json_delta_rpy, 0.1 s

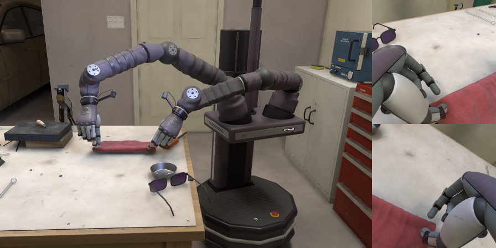R 234 -847 802, 4 12 -99, 93 -36 0, 7, tips 15 25 139, 15 59 141, 7 36 76, -9 32 70, -22 32 62. L 306 -652 798, -28 -51 -81, -87 49 0, 7, tips 15 -25 140, 15 -59 141, 6 -36 76, -9 -32 70, -22 -31 62. Camera 1421 -958 1276, -88 35 -32, 37 93 2

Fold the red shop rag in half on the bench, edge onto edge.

{"right": {"position": {"x": 3.2, "y": -1.1, "z": -4.5}, "grip": 0.06, "index": {"index_x": 0.1, "index_y": -1.1, "index_z": 0.1}, "middle": {"middle_x": 0.1, "middle_y": -0.3, "middle_z": 1.0}}, "left": {"position": {"x": 2.7, "y": -1.2, "z": -3.3}, "rotation": {"roll": -0.3, "pitch": 0.2, "yaw": 0.0}}}
